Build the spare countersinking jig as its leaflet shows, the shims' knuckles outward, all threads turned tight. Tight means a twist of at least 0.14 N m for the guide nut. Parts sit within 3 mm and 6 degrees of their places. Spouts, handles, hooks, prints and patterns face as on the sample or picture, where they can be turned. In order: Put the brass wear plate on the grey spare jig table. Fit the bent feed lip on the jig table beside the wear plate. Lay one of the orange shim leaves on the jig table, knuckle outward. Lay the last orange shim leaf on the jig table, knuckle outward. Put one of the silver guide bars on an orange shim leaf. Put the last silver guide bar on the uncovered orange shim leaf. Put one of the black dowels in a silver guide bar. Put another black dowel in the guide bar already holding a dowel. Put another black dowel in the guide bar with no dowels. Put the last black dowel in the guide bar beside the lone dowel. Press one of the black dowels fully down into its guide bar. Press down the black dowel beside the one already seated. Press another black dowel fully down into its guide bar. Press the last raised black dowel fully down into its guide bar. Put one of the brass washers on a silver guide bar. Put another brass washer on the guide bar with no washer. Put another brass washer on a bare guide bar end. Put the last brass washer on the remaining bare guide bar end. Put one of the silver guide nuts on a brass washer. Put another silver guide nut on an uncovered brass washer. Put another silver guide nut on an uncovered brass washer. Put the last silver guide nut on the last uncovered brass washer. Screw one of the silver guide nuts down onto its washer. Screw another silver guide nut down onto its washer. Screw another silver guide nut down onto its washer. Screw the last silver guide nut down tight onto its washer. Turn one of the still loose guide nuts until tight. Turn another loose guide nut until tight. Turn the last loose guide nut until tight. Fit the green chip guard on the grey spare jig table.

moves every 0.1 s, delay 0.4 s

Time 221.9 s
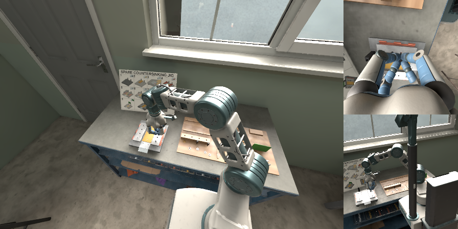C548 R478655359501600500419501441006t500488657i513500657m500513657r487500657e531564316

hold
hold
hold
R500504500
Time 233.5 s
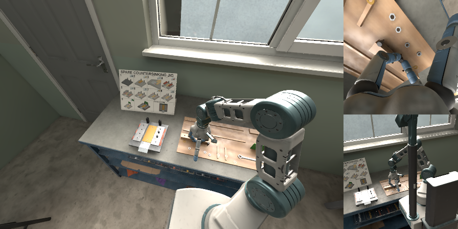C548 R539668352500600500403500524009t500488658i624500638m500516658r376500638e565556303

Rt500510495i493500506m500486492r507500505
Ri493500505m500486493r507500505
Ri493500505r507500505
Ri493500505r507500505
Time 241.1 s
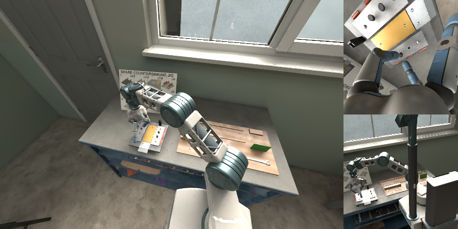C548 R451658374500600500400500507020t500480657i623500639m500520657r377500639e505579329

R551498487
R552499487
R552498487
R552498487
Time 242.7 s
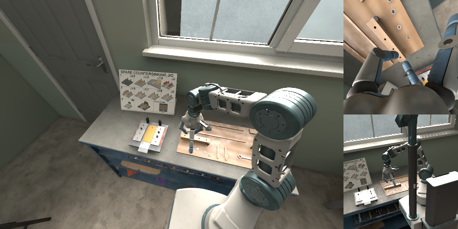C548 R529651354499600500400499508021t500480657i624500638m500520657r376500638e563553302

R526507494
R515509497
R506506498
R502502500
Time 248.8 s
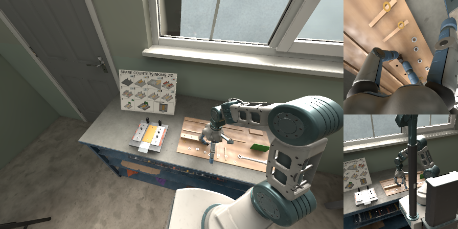C548 R555669348500600500400500509022t500479658i619500642m500521657r382500643e573555298

R500496500
R500490500
R500483500
R500477500
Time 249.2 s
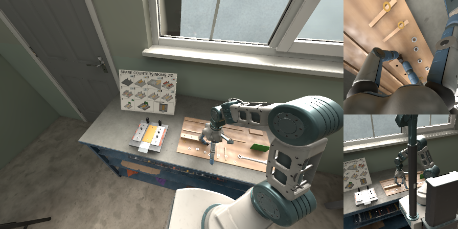C548 R555669348500600500400500509022t500479658i623500639m500521657r377500639e573555298

R500476500
R500480500
R500488500
R500495500
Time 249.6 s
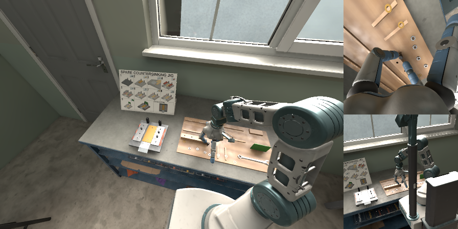C548 R555663348500600500400500509022t500479658i624500639m500521657r376500639e574554296

hold
hold
hold
hold
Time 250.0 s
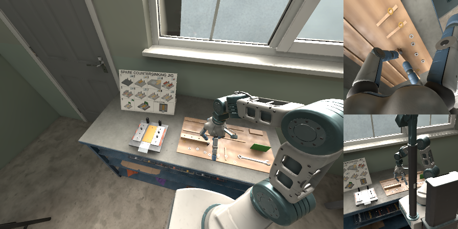C548 R555656348500600500400500509022t500479658i624500639m500521657r376500638e576552291

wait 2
R500509501
R500519501
R500524501
R500523500
R500518500
R500512500
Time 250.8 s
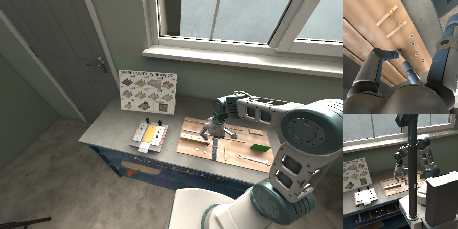C547 R555657348500600500400500509022t500479658i624500639m500521657r376500638e576552292

R500506500
hold
hold
Rt500505500m500496500
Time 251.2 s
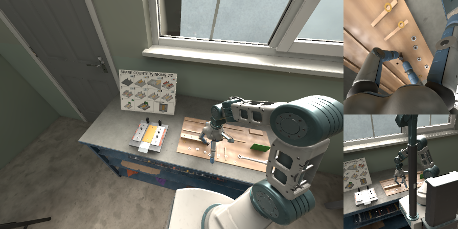C548 R555667348500600500400500509022t500479658i624500639m500521657r376500638e574554297

hold
Rt500505500m500496500
Rt500505500m500496500
Rt500505500m500496500
Rt500506500m500496500
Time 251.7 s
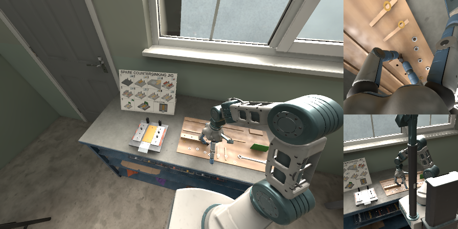C548 R555668348500600500400500509019t500481658i624500639m500519657r376500638e573555298

Rt500502499m500499500
Rt500504497i499500500m500494496r501500501
Rt500508495i496500503m500487493r504500504
Rt500510494i493500506m500484491r507500506
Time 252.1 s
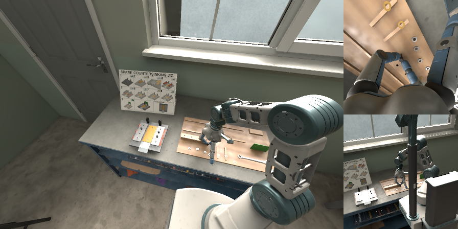C548 R555668348500600500400500509010t500486658i624500639m500515658r376500638e573555298

Rt500506497i493500505m500490495r507500506
Rt500504498i493500505m500495497r507500506
Ri493500505r507500505
Ri494500504m500494497r504500503
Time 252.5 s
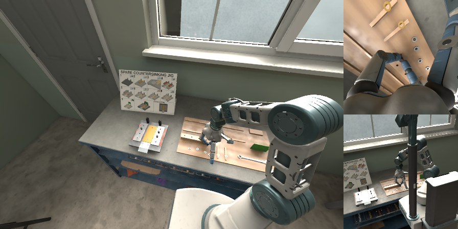C548 R555668348500600500400500509008t500487657i622500639m500514657r377500639e573555298

Ri495500504
Ri495500504r503500502
hold
Rt500503499i495500503
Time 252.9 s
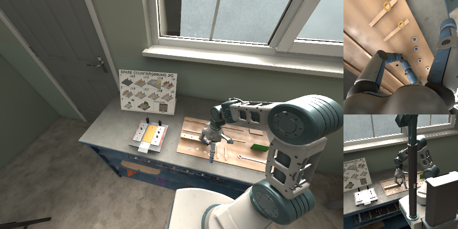C548 R555668348500600500400500509008t500488657i614500646m500515657r385500646e573555298

hold
Ri498500501r502500501
hold
hold
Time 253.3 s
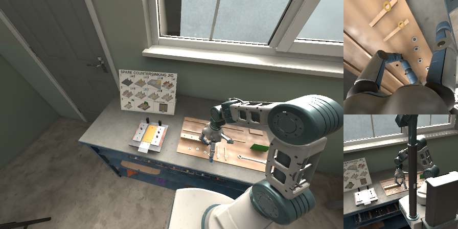C548 R555668348500600500400500509008t500488657i609500650m500515657r389500649e573555298

Ri499500500r503500502
hold
hold
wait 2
Rt500502499m500497499
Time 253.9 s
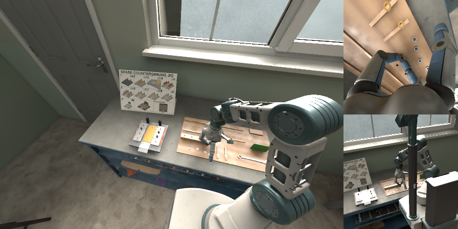C548 R555668348500600500400500509008t500488657i605500652m500515657r392500650e573555298

Rt500499500m500499500
Rt500498500m500502500
Rt500495500m500504500
Rt500493500i506500497m500506500r495500496
Rt500493500i511500493r488500492
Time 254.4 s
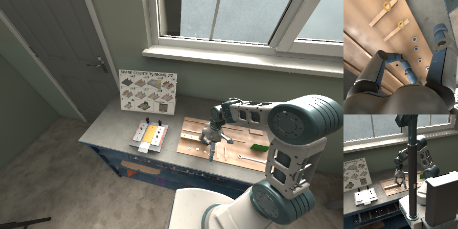C548 R555668348500600500400500509009t500488657i604500652m500515657r394500652e573555298

Rt500496500i512500492m500502500r487500491
Rt500499500i512500491r488500491
Ri509500493r492500493
Ri507500495
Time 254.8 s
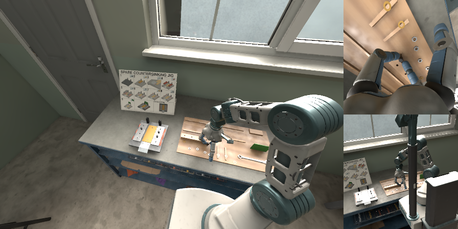C548 R555668348500600500400500509019t500482657i607500651m500519657r392500651e573555298

Ri505500496r496500497
hold
hold
hold
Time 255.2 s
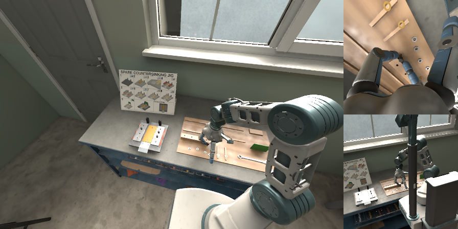C548 R555668348500600500400500509022t500479657i620500642m500521657r379500641e573555298

hold
hold
hold
hold
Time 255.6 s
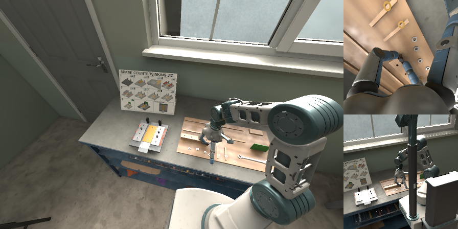C548 R555668348500600500400500509022t500479657i624500638m500521657r376500639e573555298

R500499500
R500493500
R500486500
R500479500
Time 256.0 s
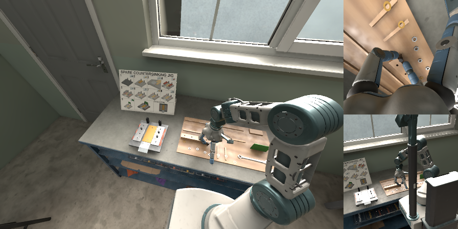C548 R555668348500600500400500509022t500479657i624500638m500521657r376500639e573555298

R500476500
R500478500
R500484500
R500491500
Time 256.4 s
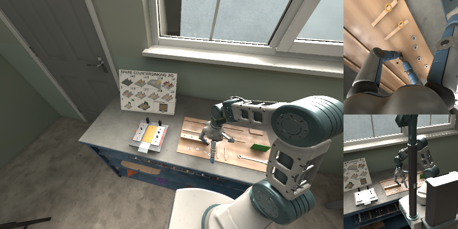C548 R555664348500600500400500509022t500479657i624500638m500521657r376500639e574554296

hold
hold
hold
hold
